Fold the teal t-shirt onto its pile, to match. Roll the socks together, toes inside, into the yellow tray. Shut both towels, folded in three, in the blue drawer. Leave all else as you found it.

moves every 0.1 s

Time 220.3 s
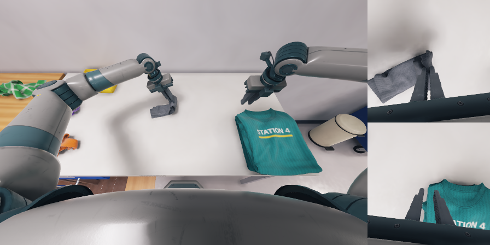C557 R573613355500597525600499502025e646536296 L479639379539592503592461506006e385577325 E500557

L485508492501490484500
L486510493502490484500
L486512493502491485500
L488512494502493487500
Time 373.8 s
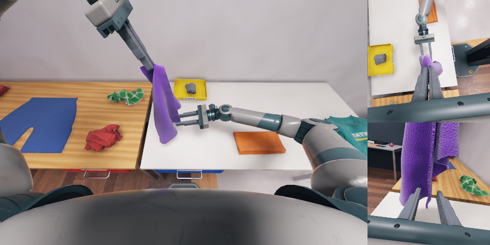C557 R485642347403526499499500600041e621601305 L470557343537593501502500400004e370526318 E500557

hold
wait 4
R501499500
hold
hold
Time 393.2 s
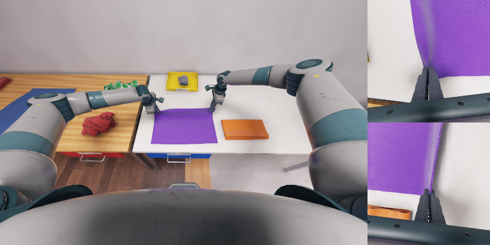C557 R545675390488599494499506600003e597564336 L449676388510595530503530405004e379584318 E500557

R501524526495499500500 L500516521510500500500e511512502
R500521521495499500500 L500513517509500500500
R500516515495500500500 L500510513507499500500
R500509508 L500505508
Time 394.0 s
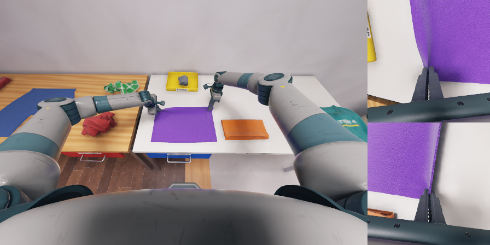C557 R545684400488598487498513599003e580577338 L449682396510591541504540409004e382588318 E500557

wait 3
L501498500
hold
hold
R500499498499499500500
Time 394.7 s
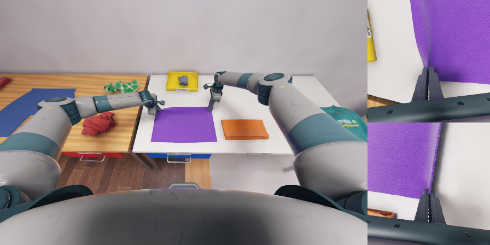C557 R545684400488598487498513599003e580577338 L450682396509591540504540409004e382588318 E500557

hold
hold
hold
R500498501503501500510 L500499500500500500510
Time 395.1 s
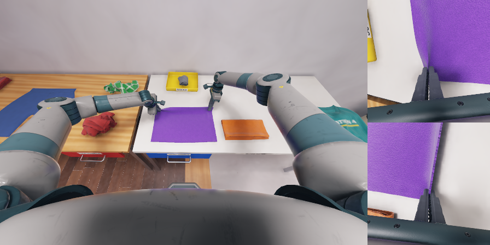C557 R545684400488598486498514599005e579577338 L450682396510591540504540409004e382588318 E500557

R501498504506501500521 L500499500500500500520
R501497508509502500500 L501499502499500500500
R501497510511502500508e513490499 L501499502498500500508
R500497510511502500500 L501499502
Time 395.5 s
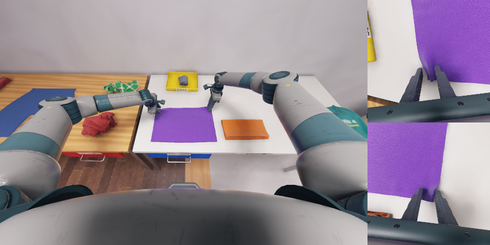C557 R545684403488599496500504600032e584575337 L450682397510592539504539408032e383588319 E500557

R500498508510501500500 L500499502
R500498505 L500499501499500500500
hold
hold
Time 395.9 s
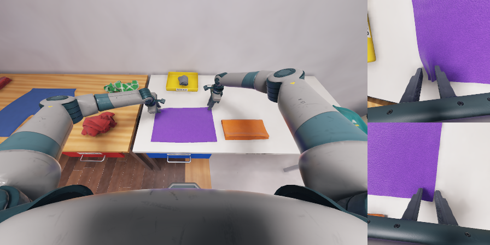C557 R545683405488599503500497600032e587572337 L450682398510592538504538407032e384588320 E500557

hold
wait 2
R501490498501501500500 L500492498498499500500
R501481498502502500504 L500485497495499500504
R501469499503503500500 L499474495492499500500
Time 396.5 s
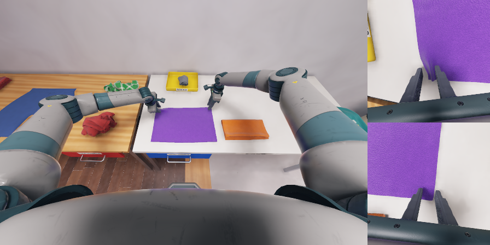C557 R545681404488599504501496600036e589570337 L449681397509593536505536407035e384587320 E500557

R500463498504503500500 L499468493489498500500
R500464496e514473500 L498466492490496500500
R500468494503501500500e512475500 L498467492492493499500
R498473491e510479499 L498469491494491498500
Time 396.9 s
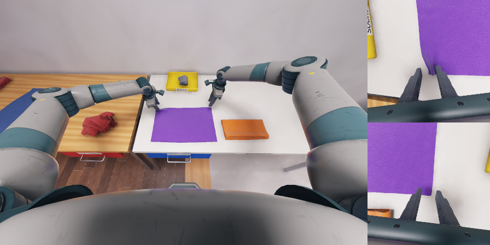C557 R545670404488599508504492600036e595560337 L449670396509596527509526404036e383580322 E500557

R497475488502500501504e511480498 L497470490495490498500
R496477483e512482497 L497471488495490498500
R496478480 L496471486496489498500
R495480475501500500500 L496472484496489498500
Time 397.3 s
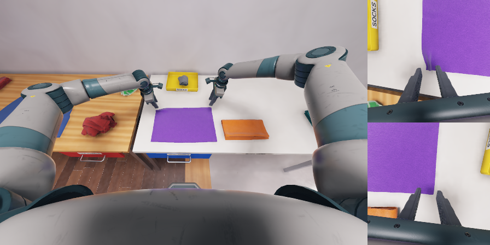C557 R544663400488599510504490599040e600553336 L448661392508597522521520404036e380576322 E500557

R493481472502500500500 L496472483496489498500
R491481468 L495474481496490498500
R490482464502499500504 L495475478496490498500
R490483460e511480494 L494476477496490498500
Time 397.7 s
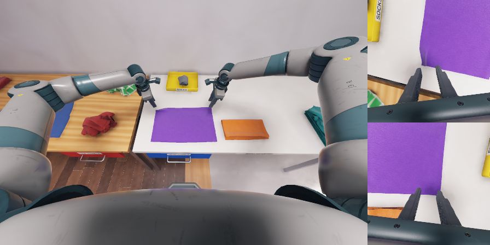C557 R541657390488598513504488599044e605546334 L446653387508598519532516407036e376572320 E500557

R489485456501499501500e511483494 L493477475496489498500e487488494
R487486453501500501500e516494491 L493479473495489498500
R487487450501500501500e516501491 L493480472495490498500
R485488446501500500500 L493482470495490498500
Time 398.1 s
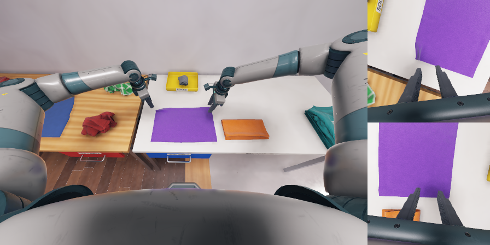C557 R538652376487598514503486599044e610542331 L444646379508598516544510411036e371568318 E500557

R485489444501499500500 L492482469496490498500
R483491440501499500500 L491485467496489498500
R483493437501499501500 L490487465496489498500
R481494433501500501500 L491489464496490498500
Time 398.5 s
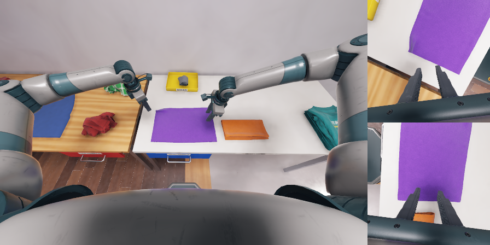C557 R532650357487598516503484599044e614542329 L442641368509599513555506417036e365566313 E500557

R482495432502500501506e494508503 L491491463496490498504
R483496439e492510505 L492493467496491498500
R486498451e490510506 L493496473497493498500
R492499469 L496498483498496499500
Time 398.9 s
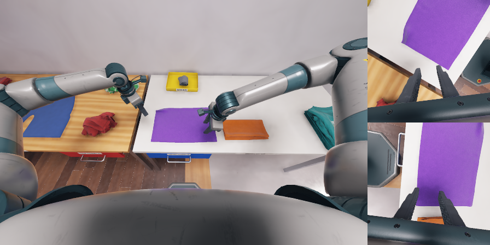C557 R527649337486597518503482598050e612546330 L439639358510599510563501423040e359566308 E500557

R496499484
hold
L501499498
hold
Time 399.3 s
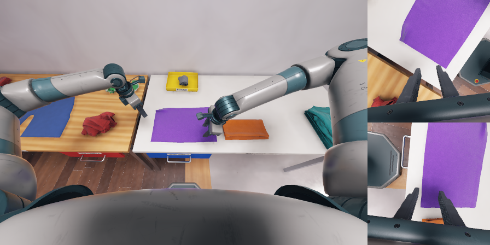C557 R526648334486597518503482598050e611546331 L438639356510599509564500423040e358565307 E500557

hold
hold
B499500500
B492502500
B479504499
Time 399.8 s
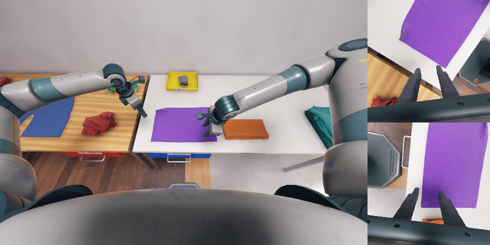C557 R526648333486597517503483598050e611546330 L438639355510599509564500423040e358565305 E500557

L499497496500500500500 B465507499
B454509499
L499496494 B446510499
B443511498
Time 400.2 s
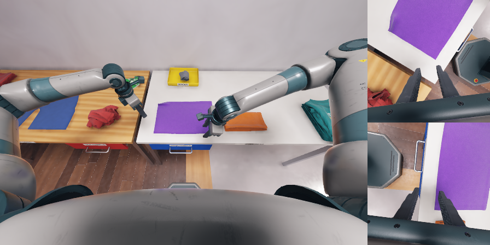C557 R526648332486597518503482598050e611546330 L438638355510599509564500423040e358565306 E500557

B445511498
B451510499
B461507499
B473505499
